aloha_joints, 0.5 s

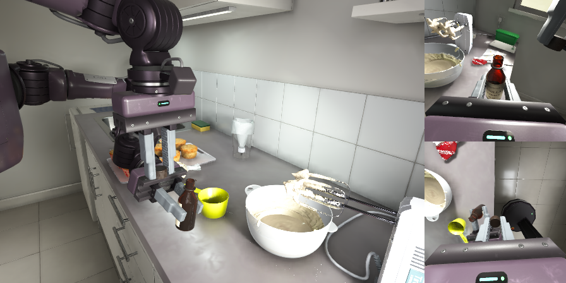R joints 142 -5 -143 74 -47 64 -152, 557 -31 234, 0 0 -100, -63 -78 0, 21. L joints 81 50 -102 118 3 -38 -86, 588 18 129, 82 -49 -30, -47 -87 14, 35. Torso joints 728. Camera 716 -378 410, -20 92 -33, 98 21 1
[1.410, 0.866, -1.778, 2.051, 0.053, -0.667, -1.504, 0.32, 2.481, -0.080, -2.494, 1.299, -0.817, 1.117, -2.652, 0.19, 0.728]

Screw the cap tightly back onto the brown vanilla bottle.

[1.375, 0.828, -1.879, 2.078, 0.289, -0.730, -1.793, 0.23, 2.387, -0.156, -2.466, 1.229, -0.797, 1.075, -2.588, 0.00, 0.728]
